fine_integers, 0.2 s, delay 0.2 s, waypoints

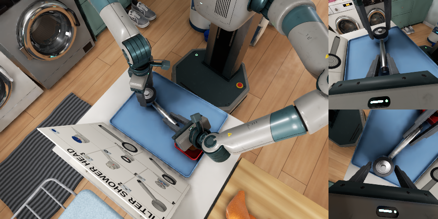R 599 56 49, 0 0 -100, 87 50 0, 88. L 609 191 26, -6 -82 -58, -100 7 0, 26. Base. Camera 836 433 806, -28 -33 -90, -70 71 -4
59931,5644,4933,15670,27199,0,8775,60883,19094,2634,15765,-16936,8175,2595,0,0,0

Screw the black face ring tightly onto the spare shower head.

59860,5657,4858,-44,31413,13,8774,60864,19153,2650,15767,-16901,8189,18,-43,63,-2
